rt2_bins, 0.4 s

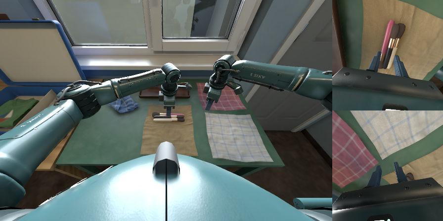R 507 -211 836, -1 1 -100, -93 38 1, 36. L 493 -12 812, 0 2 -100, -100 0 0, 36. Base. Head 0 50. Camera 106 0 1267, 65 0 -76, 0 -100 0

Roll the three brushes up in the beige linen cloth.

0 155 175 114 128 127 174 172 162 172 130 126 128 128 172 128 128 128 128 128
